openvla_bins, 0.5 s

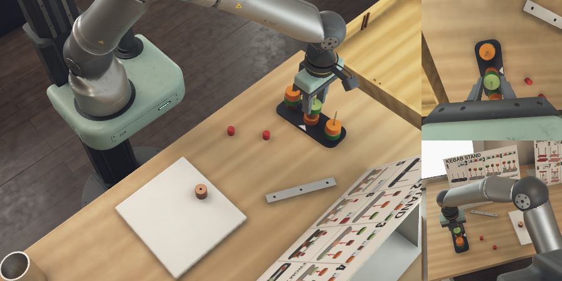R 242 -87 1133, 7 58 81, -76 56 -33, 37. Camera 1781, -7 -58 -81

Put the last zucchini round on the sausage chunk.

128 128 128 128 128 128 121
